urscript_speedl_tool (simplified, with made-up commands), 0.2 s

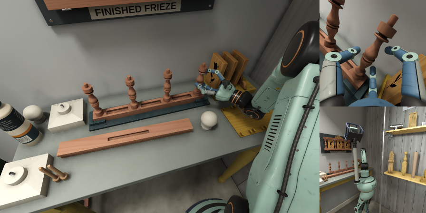R 202 456 562, -74 0 68, 68 1 74, 65, tips 0 -41 147, 35 20 147, -34 20 147. Base. Head -17 49. Camera 560, 0 75 66, 100 0 0

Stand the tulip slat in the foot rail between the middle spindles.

speedl(in_tool([0.000, 0.000, -0.007, 0.00, 0.00, 0.00]), a=5)
rq_move(139)
set_thumb([0.000, 0.000, 0.000])
set_index([0.000, 0.000, 0.000])
set_middle([0.000, 0.000, 0.000])
set_base([0.000, 0.000, 0.00])
set_head([0.00, 0.00])
